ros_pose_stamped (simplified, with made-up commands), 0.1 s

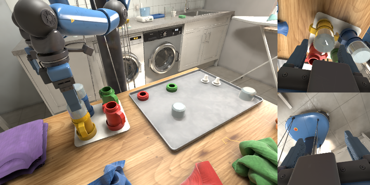R 289 -250 146, 0 0 -100, 0 -100 0, 94. L 582 -32 171, 0 0 -100, -90 -43 0, 71. Base. Camera 928 167 423, -81 1 -58, 7 100 -7
right_pose: {position: {x: 0.2894, y: -0.2504, z: 0.1457}, orientation: {x: -1.000, y: 0.000, z: 0.000, w: 0.000}}
right_gripper: {position: 0.0940}
left_pose: {position: {x: 0.5821, y: -0.0316, z: 0.1713}, orientation: {x: -0.845, y: 0.535, z: -0.001, w: 0.001}}
left_gripper: {position: 0.0708}
base: {forward: 0.0000, left: 0.0000, turn_left: 0.000}

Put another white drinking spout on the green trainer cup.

right_pose: {position: {x: 0.2892, y: -0.2502, z: 0.1458}, orientation: {x: -1.000, y: 0.000, z: 0.000, w: 0.000}}
left_pose: {position: {x: 0.5716, y: -0.0102, z: 0.1910}, orientation: {x: -0.854, y: 0.520, z: 0.002, w: -0.002}}
left_gripper: {position: 0.0318}
base: {forward: 0.0001, left: 0.0001, turn_left: 0.000}
